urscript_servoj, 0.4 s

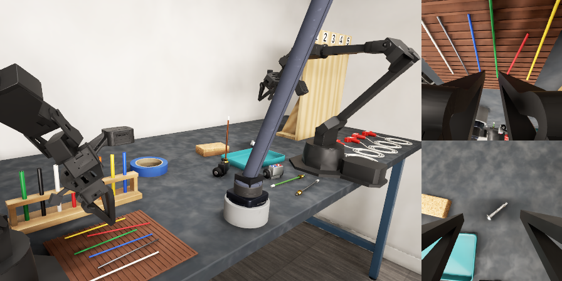R joints -3 -40 135 6 53 171, 320 -470 1001, 54 4 -84, 7 -100 -1, 66. L joints 59 -34 160 33 40 -60, 94 273 854, -15 -44 -89, 99 -14 -9, 16. Camera -379 484 1140, 70 -67 -26, -68 -73 5
servoj([-0.0603, -0.7031, 2.3525, 0.0962, 0.9248, 2.9829]) # right
rq_move(0) # right
servoj([1.0383, -0.5928, 2.7890, 0.5702, 0.7007, -1.0490]) # left
rq_move(195) # left

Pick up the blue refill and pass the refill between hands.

servoj([1.1300, -0.5906, 2.8910, 0.8957, 0.5349, -1.1760]) # left
